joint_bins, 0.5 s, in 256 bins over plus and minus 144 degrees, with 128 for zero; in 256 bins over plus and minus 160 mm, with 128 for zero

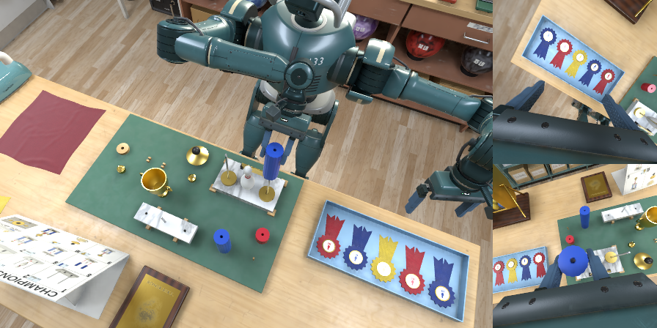R joints 121 6 -87 102 -93 93 95, 418 58 321, 57 0 -82, 1 -100 0, 44. L joints 116 84 -84 105 -87 110 -140, 382 462 295, 20 7 -98, 34 -94 1, 110. Torso joints 406. Base. Camera 771 136 984, -41 -18 -90, -41 91 1

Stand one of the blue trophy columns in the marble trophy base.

125 128 125 131 125 126 131 78 128 128 128 128 128 128 128 255 128 128 128 128
